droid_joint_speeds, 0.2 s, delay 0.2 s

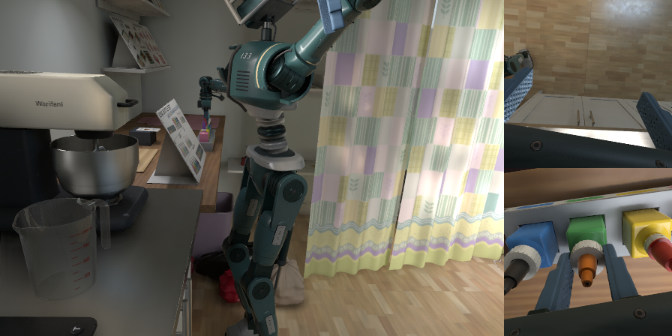R joints 120 137 -108 93 -111 95 150, 83 -665 968, 0 0 -100, 20 98 0, 32. L joints 27 141 -27 80 -63 116 -59, 143 608 1383, -29 13 -95, 42 91 0, 110. Torso joints 496. Base. Camera 533 1240 1321, -34 -89 -30, -94 34 5

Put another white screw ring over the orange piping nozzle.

[0.00, 0.00, 0.00, 0.00, 0.00, 0.00, 0.05, 0.80, 0.00, 0.00, 0.00, 0.00, 0.00, 0.00, 0.00, 0.00, 0.000, 0.000, 0.000, 0.00]
